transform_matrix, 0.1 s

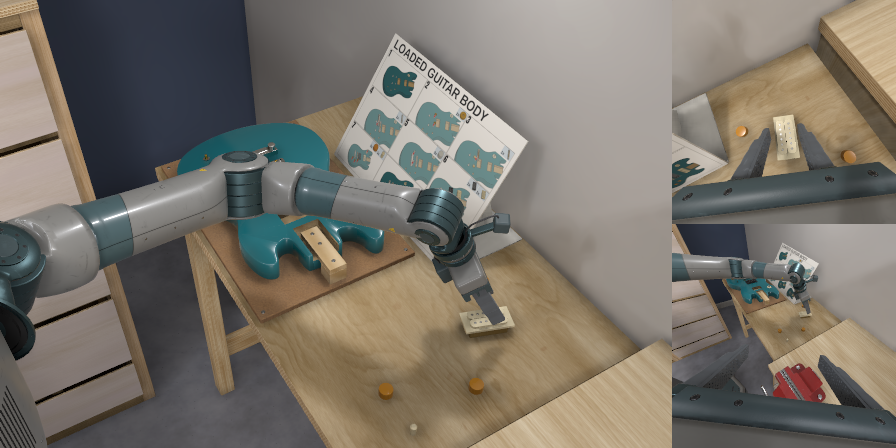R 551 -69 368, 14 73 -67, 98 -21 -3, 128. L 784 414 65, 45 7 -89, 14 -99 0, 50. Base. Camera 491 -440 1101, 2 72 -70, 100 -4 -1
right matrix: 0.158 0.978 0.136 0.551 0.651 -0.207 0.730 -0.069 0.743 -0.027 -0.669 0.368; gripper: 0.128
left matrix: 0.881 0.141 0.451 0.784 0.123 -0.990 0.068 0.414 0.456 -0.004 -0.890 0.065; gripper: 0.050
base: 0.000 0.000 0.000

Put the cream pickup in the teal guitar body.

right matrix: 0.159 0.978 0.136 0.551 0.651 -0.207 0.730 -0.069 0.742 -0.028 -0.670 0.368
left matrix: 0.880 0.138 0.454 0.784 0.122 -0.990 0.064 0.413 0.459 -0.001 -0.889 0.061
